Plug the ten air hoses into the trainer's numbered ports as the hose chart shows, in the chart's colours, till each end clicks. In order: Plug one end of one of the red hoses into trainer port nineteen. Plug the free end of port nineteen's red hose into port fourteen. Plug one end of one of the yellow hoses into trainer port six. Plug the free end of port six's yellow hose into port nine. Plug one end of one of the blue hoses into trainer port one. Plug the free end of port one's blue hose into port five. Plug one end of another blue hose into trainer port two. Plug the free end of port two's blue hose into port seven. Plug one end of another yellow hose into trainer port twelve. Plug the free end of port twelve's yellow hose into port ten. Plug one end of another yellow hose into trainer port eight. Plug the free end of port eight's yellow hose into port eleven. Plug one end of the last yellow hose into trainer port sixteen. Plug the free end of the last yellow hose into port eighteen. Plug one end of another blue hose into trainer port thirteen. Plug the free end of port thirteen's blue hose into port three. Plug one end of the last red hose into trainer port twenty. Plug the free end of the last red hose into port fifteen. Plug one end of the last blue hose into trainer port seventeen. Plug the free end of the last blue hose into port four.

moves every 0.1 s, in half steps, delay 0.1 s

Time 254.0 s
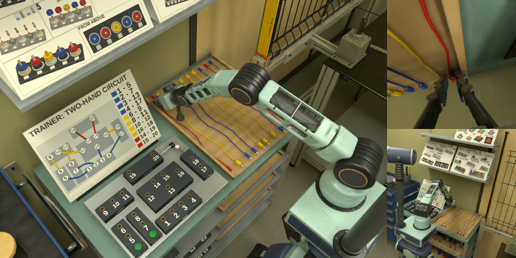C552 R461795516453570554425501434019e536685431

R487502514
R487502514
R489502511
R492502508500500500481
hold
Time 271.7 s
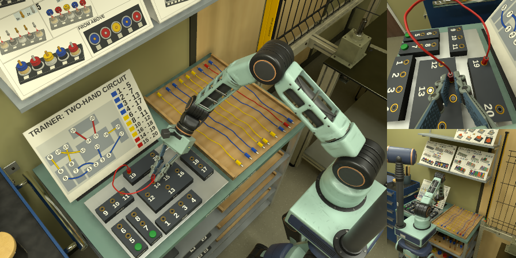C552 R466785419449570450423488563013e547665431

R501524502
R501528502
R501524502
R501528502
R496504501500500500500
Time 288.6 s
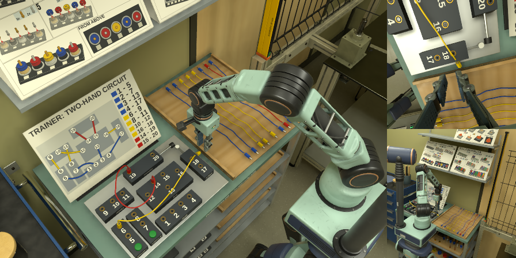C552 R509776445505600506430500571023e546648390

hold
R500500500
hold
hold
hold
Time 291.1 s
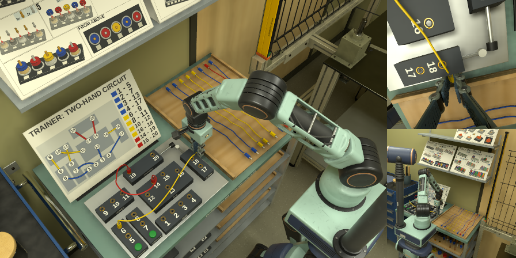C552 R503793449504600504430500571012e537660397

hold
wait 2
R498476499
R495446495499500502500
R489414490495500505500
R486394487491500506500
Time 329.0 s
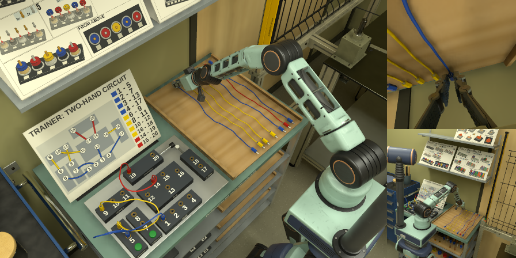C552 R482790537452570553426500433013e562681456

R516396444473518499500e448406390
R518398429467524499500e441416373
R518404412463528500500e454428376
R525424398458530499500e476442393
R527450385458530499500e493450413
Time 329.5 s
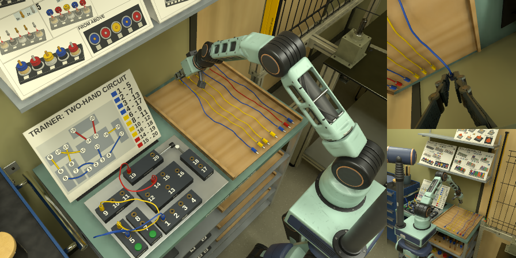C552 R485767523458580543418487445013e553658430

R529470376458528499500e505454426
R528482372458528499500
R526484371458528499500
R517486371460526498500
R508486367461526500500
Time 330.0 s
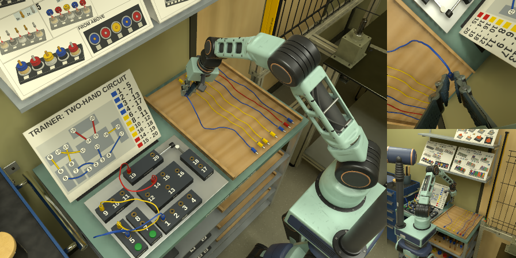C552 R493756492466592521407471477013e555645411

R497486366459526501500
R489486366458526499500
R486486369460526498500
R483484368459526501500
R484484370459526501500e517484471
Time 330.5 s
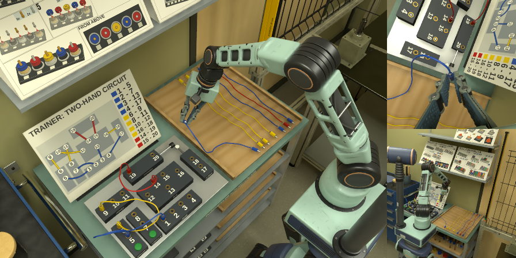C552 R493752453467594493406468516013e561638400

R484486370461526500500
R481486368461526500500
R484488372461526500500
R484508376459528501500
R484534384457528503500
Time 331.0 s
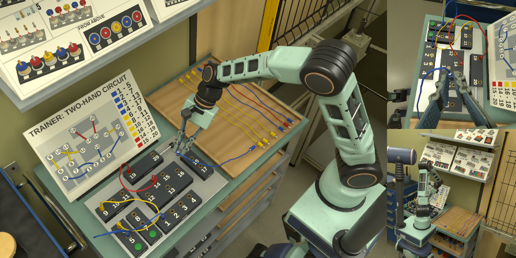C552 R488748421462588471414477545013e567634393

R486570402459526503500
R490596424465524501500e429546515
R493604450475518500500e420558517
R498598468486510502500e426560518
R499576482494504502500
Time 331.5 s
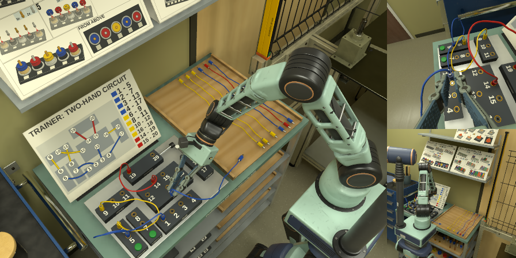C552 R484767394452573452428498570013e554642395

R499552490498502501500
R501528498
hold
hold
hold
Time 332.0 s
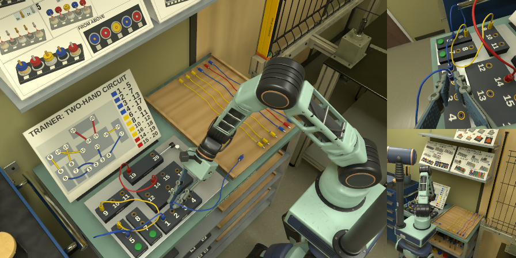C552 R485779391450571451430500571013e546650398

hold
hold
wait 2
R498502499
R498506499
R499508498502500501500
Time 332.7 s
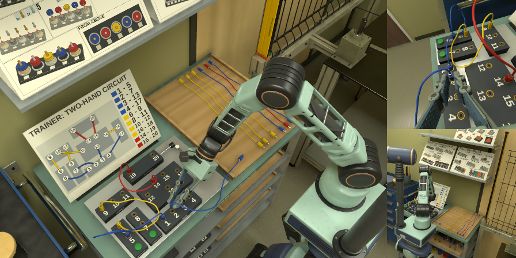C552 R484779391450572451430500571013e546650398

R499510498
R499510498500500500500
R500510500
R501510502
R500510500
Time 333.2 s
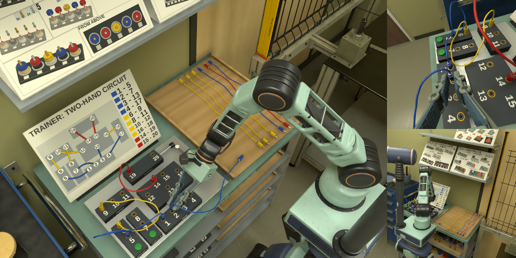C552 R484782390450572451430499571013e544652398

R500510500
R500512500
R500512500
R500512500
R500514500
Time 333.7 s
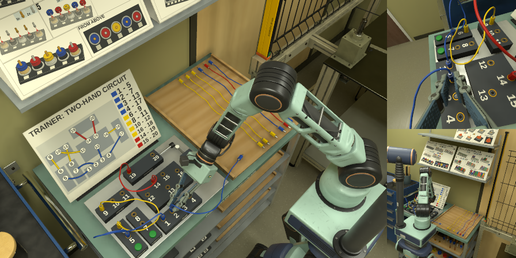C552 R484784390450571451430499571013e542654399

R500516500
R500518500
R500522500
R500524500
R500522500
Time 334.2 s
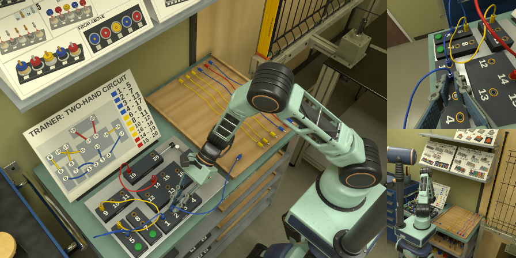C552 R484786390449570451430499571013e541656399

R500524500
R500530500
R498502501501500498500
hold
R498502499503500497500
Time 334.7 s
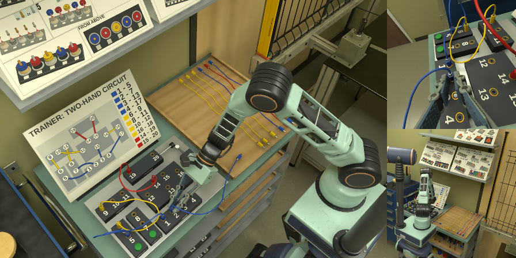C552 R484786390449570450429499571013e541656400

hold
R498502501
hold
R500500500
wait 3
R500500500500500500510
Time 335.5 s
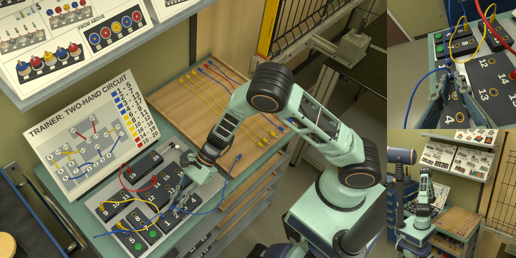C552 R484786390449571451430499571013e541656400

hold
hold
hold
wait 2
R506480507501500498500
R517456516505500495500
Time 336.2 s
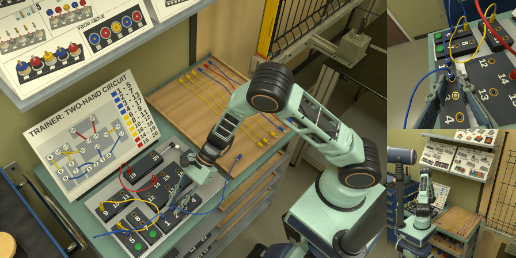C552 R484786390449571451430499571023e541656400

R531430529511500489500
R539412537516500481500
R541396539522502475500
R539390537527502470500e606428441
R543394544531500467500e595446444
